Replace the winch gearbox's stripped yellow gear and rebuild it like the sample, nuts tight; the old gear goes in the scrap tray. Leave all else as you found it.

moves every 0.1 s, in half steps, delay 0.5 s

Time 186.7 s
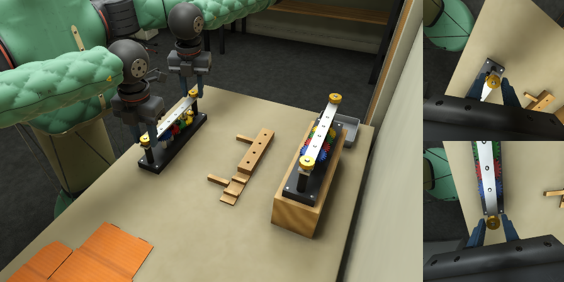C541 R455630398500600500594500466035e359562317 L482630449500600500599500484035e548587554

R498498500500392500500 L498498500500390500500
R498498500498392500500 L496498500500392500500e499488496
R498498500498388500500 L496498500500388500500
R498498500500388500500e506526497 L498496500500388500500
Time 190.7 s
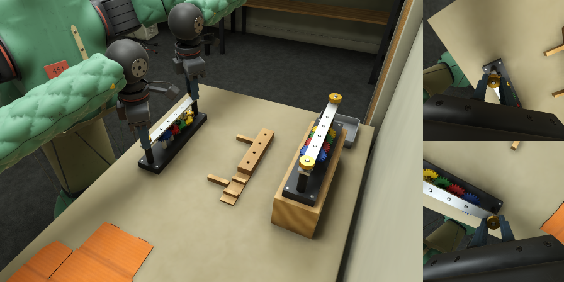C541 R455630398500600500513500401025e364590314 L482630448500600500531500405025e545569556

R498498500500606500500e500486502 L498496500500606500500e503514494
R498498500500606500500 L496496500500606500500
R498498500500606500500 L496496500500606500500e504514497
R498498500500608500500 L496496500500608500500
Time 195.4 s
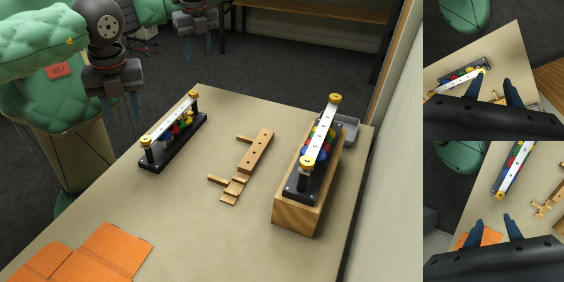C541 R450605388500600500597500522044e347557317 L487605458500600500592500540044e544577566

hold
hold
hold
hold
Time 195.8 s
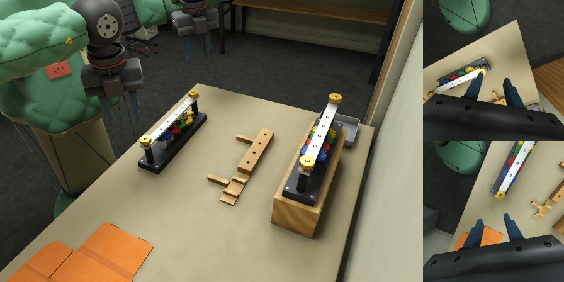C541 R450605388500600500597500522044e346556317 L487605458500600500592500540044e544577566

hold
hold
hold
hold
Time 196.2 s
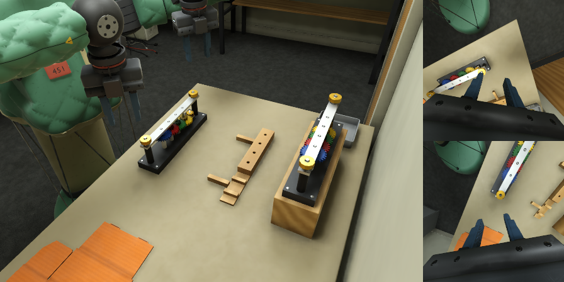C541 R450605388500600500597500522044e346556317 L487605458500600500592500540044e544577566

hold
hold
hold
hold
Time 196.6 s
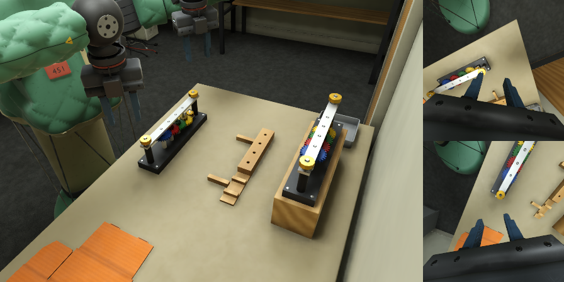C541 R450605388500600500597500522044e346556317 L487605458500600500592500540044e544577566

done
